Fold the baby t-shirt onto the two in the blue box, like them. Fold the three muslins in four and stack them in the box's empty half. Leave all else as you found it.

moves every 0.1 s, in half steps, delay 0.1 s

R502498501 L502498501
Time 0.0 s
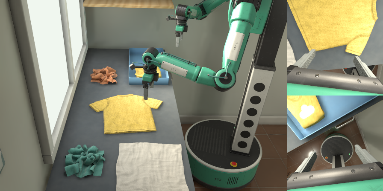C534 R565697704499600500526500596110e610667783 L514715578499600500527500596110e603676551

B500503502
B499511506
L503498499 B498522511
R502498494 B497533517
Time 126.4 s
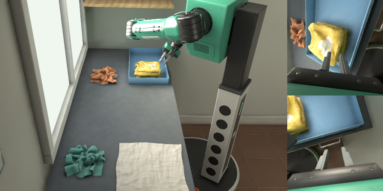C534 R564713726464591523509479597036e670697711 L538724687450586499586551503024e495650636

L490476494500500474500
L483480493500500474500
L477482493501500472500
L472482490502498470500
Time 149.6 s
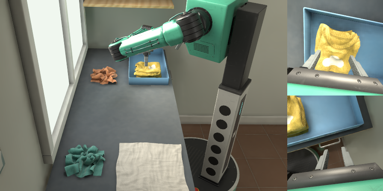C534 R564713726464591523509479597036e671697710 L510724686500600500496500600071e476665600

L468466489500528500471
L459478485500534500500
L452486484500534500500
L441490480500534500500
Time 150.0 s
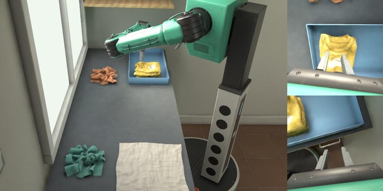C534 R564713726464591523509479597036e671697710 L503718683500600500517500599034e471658597

L432492476500534500500
L425494473500534500500
L419494471500536500500
L416494472501536498500e480472464
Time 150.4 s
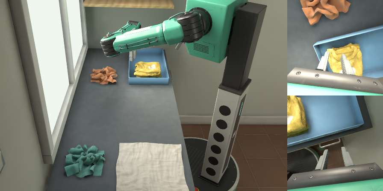C534 R564713726464591523509479597036e671697710 L488716679500600500542500591034e467654590

L416496472500534500500
L422498474500534500500
L426498476500534500500
L432500476500534500500
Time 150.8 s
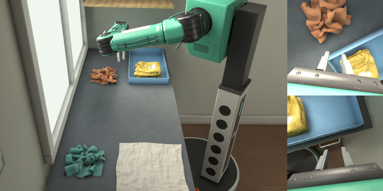C534 R564713725464591523509479597036e671697710 L470716673501600500564500577034e463649582

L436502478500534500500
L438506478500534500500
L439510479500534500500
L441514480500536500500
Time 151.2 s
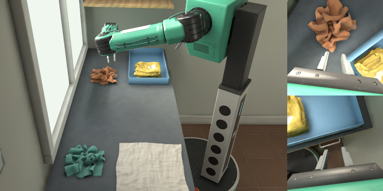C534 R564713725464591523509479597036e671697710 L455717669501600500581499558034e462647578

L441518480502536501500
L443520481502534501500e498496499
L443522481500534500500
L444524483499534502500
